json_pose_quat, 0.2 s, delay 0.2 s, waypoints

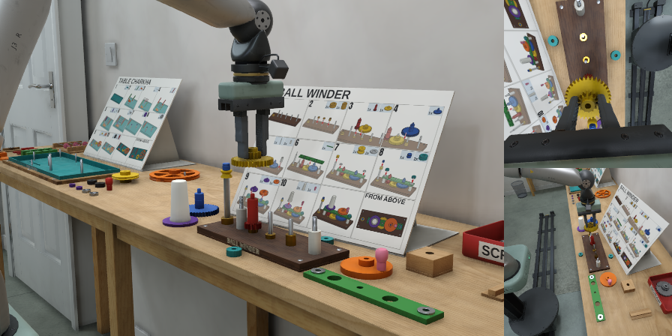R 561 47 165, 1 0 -100, -100 1 -1, 30. Base. Camera -97 -842 328, 59 79 -17, 80 -60 -1
{"arm": {"position": [0.561, 0.047, 0.165], "rotation": [0.003, -0.705, 0.709, 0.000], "gripper": 0.030}, "base": [0.000, 0.000, 0.000]}

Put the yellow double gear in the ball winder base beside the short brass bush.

{"arm": {"position": [0.563, -0.001, 0.117], "rotation": [0.002, -0.702, 0.712, -0.002], "gripper": 0.000}}
